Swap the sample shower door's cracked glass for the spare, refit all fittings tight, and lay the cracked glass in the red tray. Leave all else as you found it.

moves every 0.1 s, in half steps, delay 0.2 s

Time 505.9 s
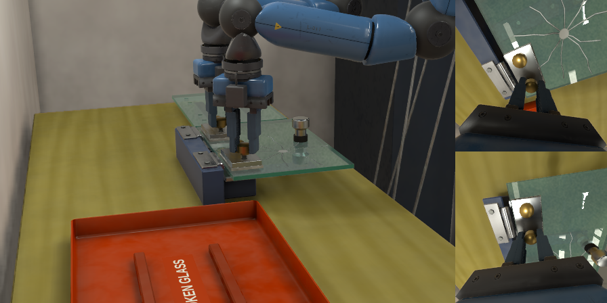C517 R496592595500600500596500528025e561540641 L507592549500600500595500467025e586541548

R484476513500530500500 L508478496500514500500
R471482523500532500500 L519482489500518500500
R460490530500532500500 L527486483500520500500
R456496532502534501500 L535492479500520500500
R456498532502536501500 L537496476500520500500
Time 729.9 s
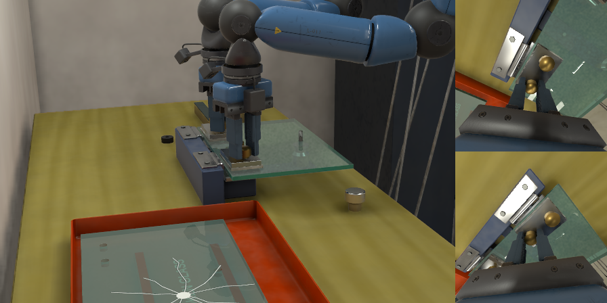C517 R496594595500600500547500588025e561540640 L506595549500600500589500546025e586541548

R501498498500608500500 L500500497500610500500
R501498498500608500500 L500500497500608500500
R501498498500610500500 L500500497500608500500
R501498498500608500500 L500498497500608500500
R501498498500608500500 L500498497500608500500
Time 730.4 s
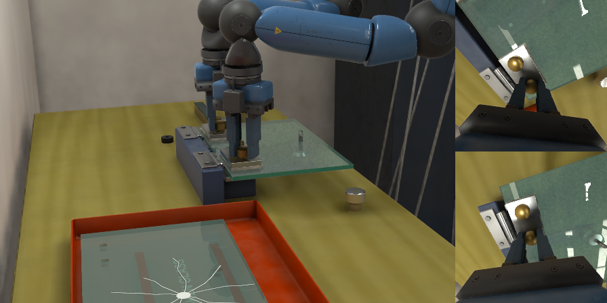C517 R495595595500600500600500504025e561540640 L507595549500600500584500446025e586541548

R501498498500608500500 L500498497500608500500
R501498498500608500500 L498498499499608502500
R501498498500610500500 L498498499499608502500
R501498498500610500500 L498498499500608500500
R501498498500608500500 L498498499500610500500
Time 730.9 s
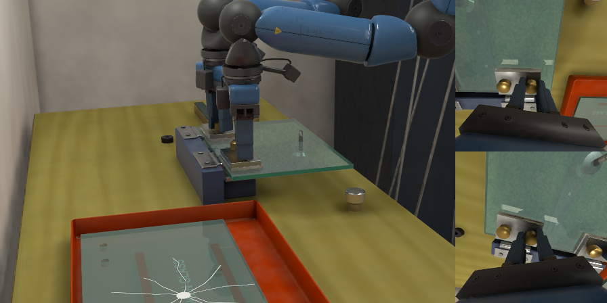C517 R495595595500600500553500415025e561540640 L507595549500600500495500400025e586541548

R501498498500608500500 L498498499500610500500
R501498498500608500500 L498498499500608500500
R501498498500608500500 L500498500500608500500
R501498498500608500500 L500498500500608500500
R501498498500608500500 L500498500500608500500
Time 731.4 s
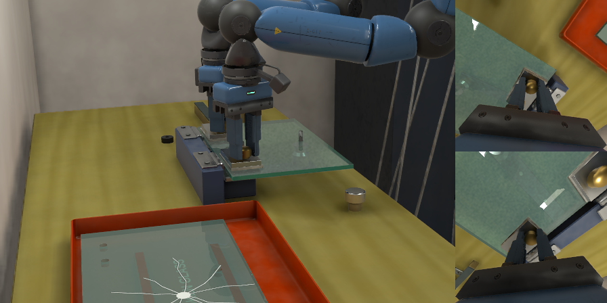C517 R495595595500600500454500411025e561540640 L507595549500600500411500454025e586541548

R501498498500608500500 L500498500500608500500
R501498498500610500500 L500498500500610500500
R501498498500608500500 L500498500500610500500
R501498498500608500500 L500498500500608500500
R501498498500608500500 L501498498500608500500
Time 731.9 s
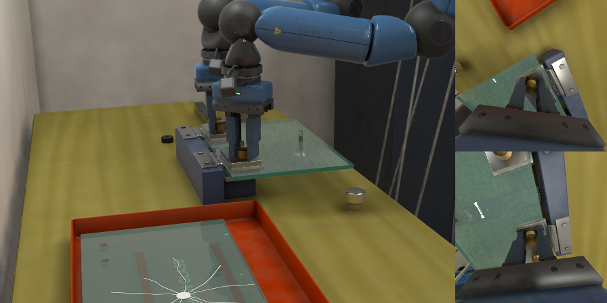C517 R495595595500600500400500496025e562540640 L506595549500600500416500554025e586541548

R501498498500600500510 L501498498500600500510
R501498498500562500508 L501498498500562500508
R501498498500522500500
hold
L500500500500500500500
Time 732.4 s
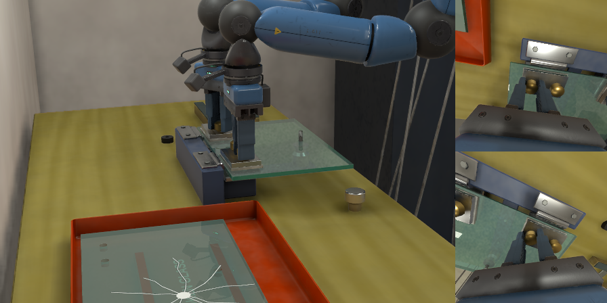C517 R496595595500600500428500569035e562540640 L506595549500600500480500598034e586541548

hold
R499500502500492500500 L502500501500492500500
R499500502500454500500 L502500501500454500500
R500500500500412500500 L500500500500412500500
R502500501500396500500 L500498500500396500500
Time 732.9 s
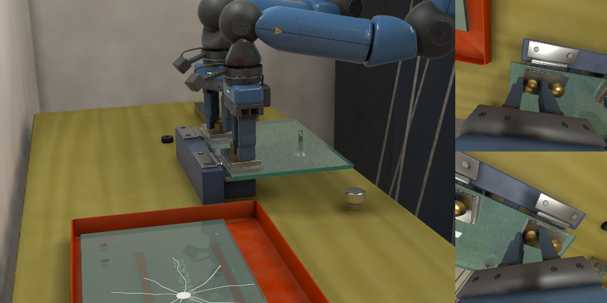C517 R495595595500600500422500563033e561540640 L506595549500600500473500596033e586541548

R502500501500392500500 L500498500500392500500
R500500500500392500500 L500500500500392500500
R500498500500392500500 L500500500500392500500
R500498500500392500500 L500500500500392500500
R500500500500392500500 L502498501500392500500
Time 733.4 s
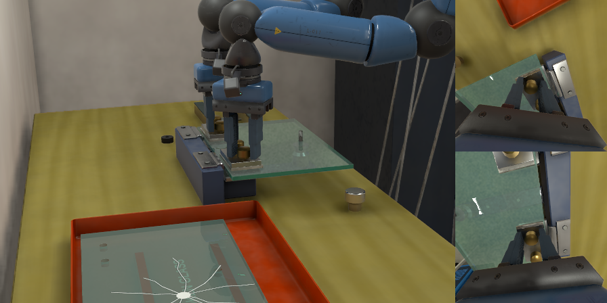C517 R496595595500600500405500468033e562540640 L506595549500600500404500529033e586541548

R500500500500390500500 L502498501500392500500
R501498498500390500500 L501500498500390500500
R501498498500392500500 L501500498500390500500
R500500500500392500500 L500500500500392500500
R500500500500392500500 L500500500500392500500
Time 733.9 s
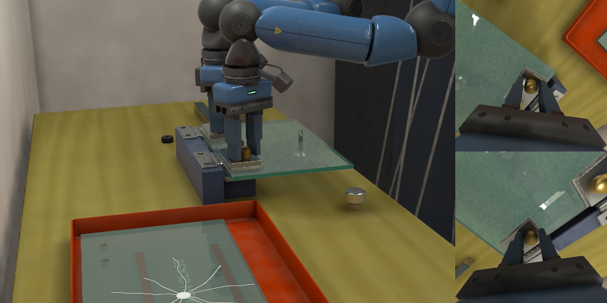C517 R496594595500600500490500400033e562540640 L507595549500600500435500424033e586541548

R500500500500392500500 L500500500502392501500
R500500500500392500500 L500498500502392501500
R502500501500392500500 L500498500500392500500
R502498501500392500500 L500500500500392500500
R500498500502392501500 L502500501501392498500
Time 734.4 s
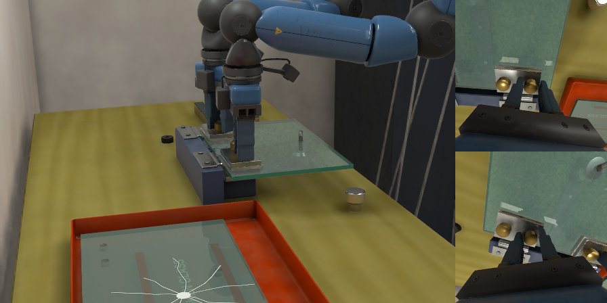C517 R496595595500600500575500434033e561540640 L506595549500600500523500403033e587541548

R500500500502392501500 L502500501501392498500
R500500500500392500500 L500500500500392500500
R500500500500392500500 L500500500500392500500
R500500500500392500500 L500498500500392500500
R500500500500390500500 L500498500500392500500
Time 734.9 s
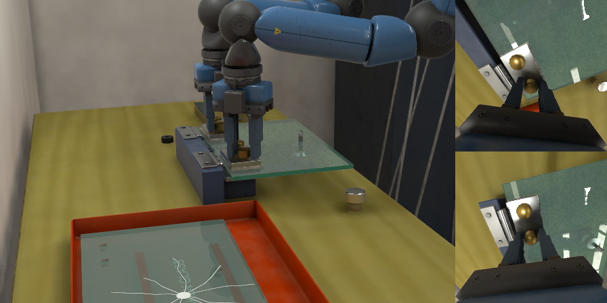C517 R496595595500600500591500541033e561540640 L507595549500600500598500481033e586541548

R500498500500392500500 L500500500500392500500
R500498500500392500500 L500500500500390500500
R500500500500392500500 L500498500500390500500
R500500500500392500500 L500498500500392500500
R502500501500400500480 L500500500500400500480
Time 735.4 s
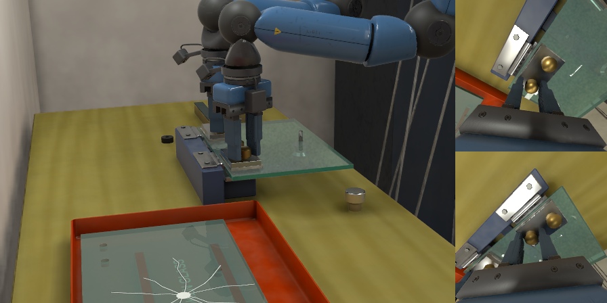C517 R495595595500600500520500598033e561540640 L506595549500600500573500569033e586541548

R502498501500438500500 L502500501500438500500
R500500500500478500500
R500500500
hold
hold
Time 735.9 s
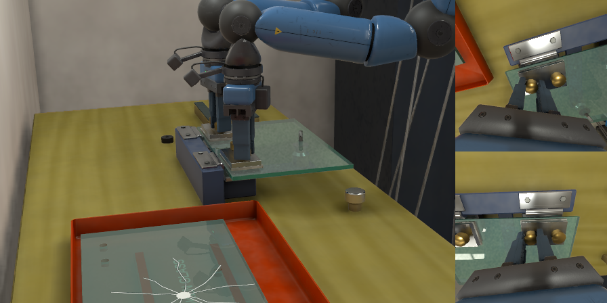C517 R496595595500600500462500593025e561540640 L507595549500600501522499597025e586541548

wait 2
R501500498500546500500 L500500500499546502500
R501500498500594500500 L498500499499592502500
R501500498500606500500 L500500500500606500500
R501500498500608500500 L500500500499608502500
R501500498500610500500 L500500500499608502500
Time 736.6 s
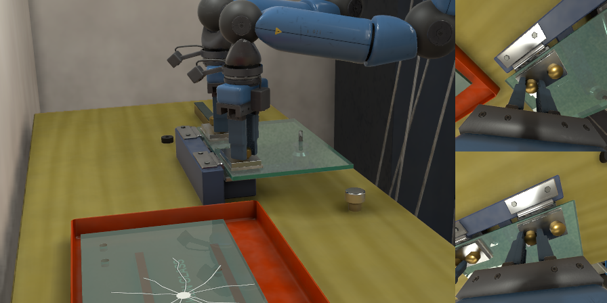C517 R496595595500600500507500600025e561540640 L507595549500600501563500578025e586541548

R501500498500608500500 L500500500499608502500
R500500500500608500500 L500500500499608502500
R500500500500610500500 L500500500499610502500
R500500500500608500500 L501500498500610500500
R501500498500608500500 L501500498500608500500
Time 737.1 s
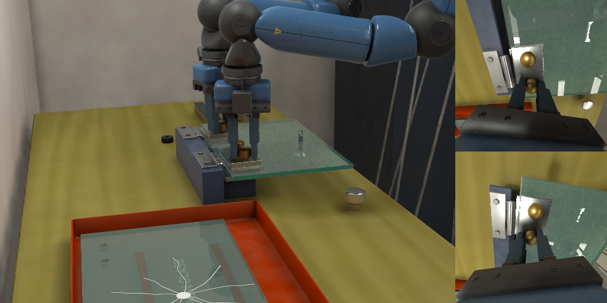C517 R496595595500600500590500544025e561540640 L506595549500600500599500485025e586541548

R501500498500608500500 L501500498500608500500
R500500500500608500500 L501500498500608500500
R500500500500608500500 L500500500500608500500
R501500498500610500500 L501500498500608500500
R501500498500610500500 L501500498500608500500
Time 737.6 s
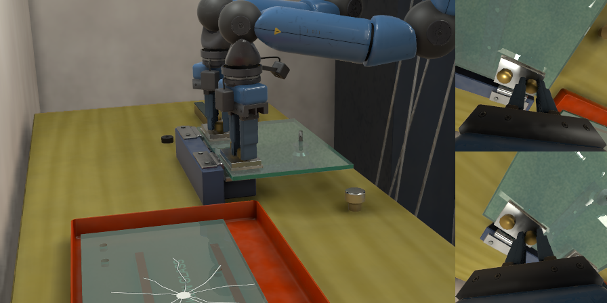C517 R495595595500600500583500445025e561540640 L506595549500600500536500407025e586541548

R501500498500608500500 L501500498500608500500
R501500498500608500500 L501500498500608500500
R501500498500608500500 L501500498500610500500
R501500498500608500500 L501500498500610500500
R501500498500608500500 L501500498500608500500
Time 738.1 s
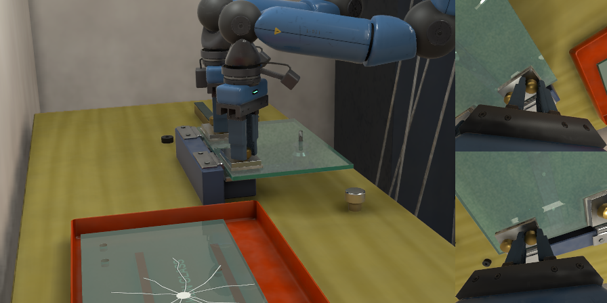C517 R495595595500600500493500400025e561540640 L506595549500600500438500422025e586541548

R501500498500608500500 L501500498500608500500
R501500498500608500500 L501500498500608500500
R501500498500608500500 L501500498500608500500
R501500498500610500500 L501500498500610500500
R501500498500610500500 L501500498500608500500
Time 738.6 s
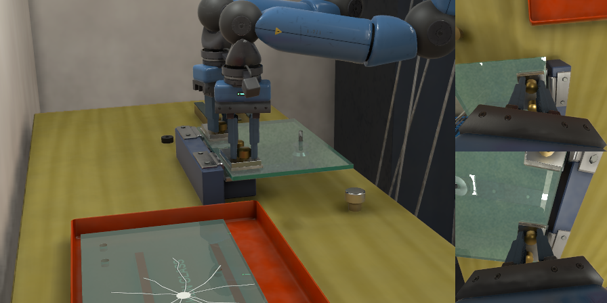C517 R495595595500600500411500455025e562540640 L506595549500600500401500515025e586541548

R501500498500608500500 L501500498500608500500
R501500498500608500500 L500500497500608500500
R501500498500600500510 L500500497500600500510
R501500498500562500508 L500500497500562500508
R501500498500522500500 L500500497500522500500
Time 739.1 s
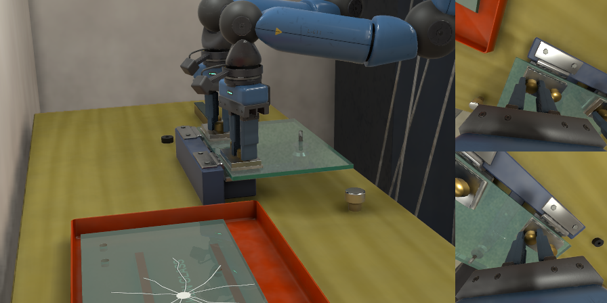C517 R496595595500600500416500554025e562540640 L507595549500600500462500593025e587541548

L500498500
R500498500500492500500 L499498502500492500500
R499498502500452500500 L500500503500452500500
R499500502500412500500 L502500501500412500500
R500500500500396500500 L500498500500396500500
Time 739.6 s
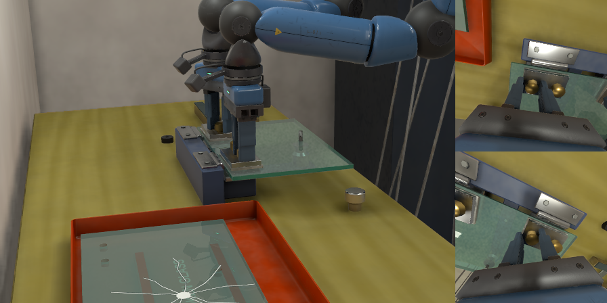C517 R496595595500600500422500563033e562540640 L506595549500600500473500596033e586541548

R501500498500392500500 L500498500500392500500
R500500500500392500500 L500500500500392500500
R500500500500392500500 L500500500500392500500
R500498500500392500500 L500500500500392500500
R502498501500390500500 L500500500500392500500
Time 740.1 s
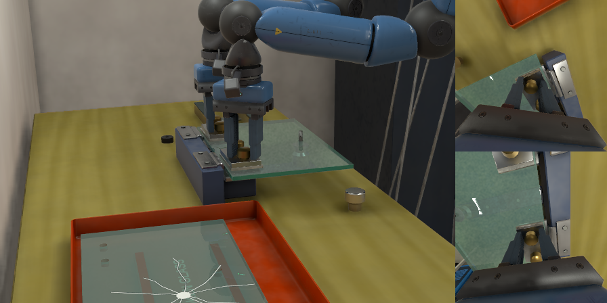C517 R495595595500600500405500469033e562540640 L506595549500600500404500529033e586541548

R502500501501392498500 L500500500501392498500
R500500500501392498500 L500498500500390500500
R498500499500392500500 L500498500500390500500
R500500500500392500500 L502500501500392500500
R502498501500392500500 L503500500500392500500
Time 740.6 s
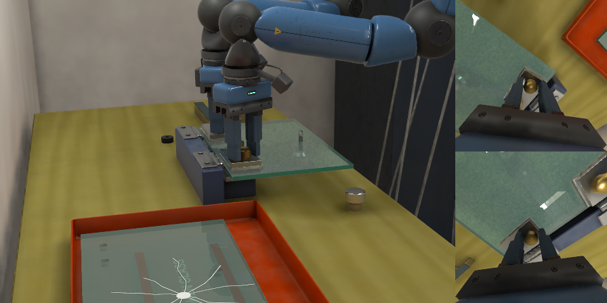C517 R496595595500600500480500402033e561540640 L506595549500600500427500431033e586541548

R500498500500392500500 L500500500500392500500
R500500500500390500500 L500500500500392500500
R500500500500390500500 L500500500500392500500
R500500500500392500500 L500500500502392501500
R500500500500394500500 L500498500502392501500
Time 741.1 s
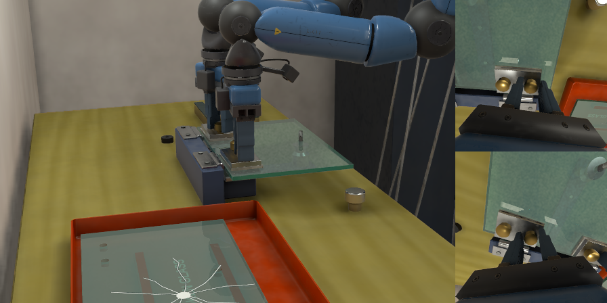C517 R496595595500600500575500434033e561540640 L506595549500600500523500403033e586541548

R500500500500392500500 L500498500500392500500
R500498500500392500500 L500500500500392500500
R500498500500392500500 L502500501500392500500
R500500500500392500500 L502500501500392500500
R502500501500392500500 L500500500500392500500
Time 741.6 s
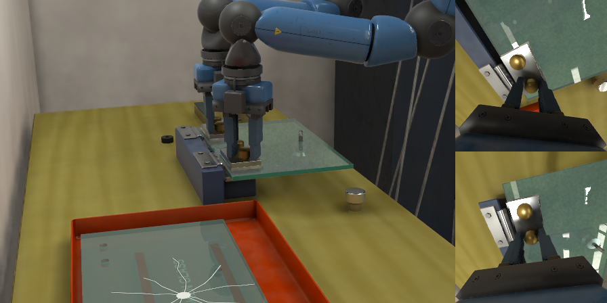C517 R495595595500600500595500531033e561540640 L506595549500600500596500471033e586541548

R502500501500392500500 L500500500500392500500
R500500500500392500500 L500498500500392500500
R500500500500392500500 L500498500502392501500
R501498498500392500500 L500500500502392501500
R501498498500400500480 L501500498500400500480
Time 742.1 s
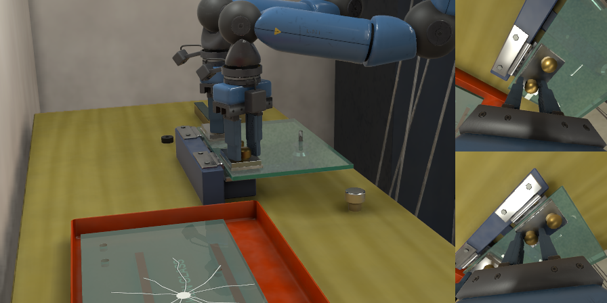C517 R495595595500600500521500598033e561540640 L506595549500600500573500568033e586541548

R500500500500438500500 L501500498500438500500
R500500500500478500500 L500500500500478500500
R501500498
hold
hold
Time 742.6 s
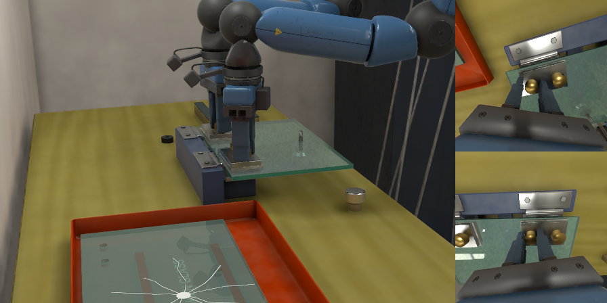C517 R495595595500600500462500593025e561540640 L506595549500600500522500597027e586541548

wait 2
R501500498500546500500 L501498498500546500500
R501500498499592502500 L501498498500592500500
R501500498499608502500 L501498498500608500500
R501500498500608500500 L501498498500608500500
R501500498500608500500 L501498498500608500500
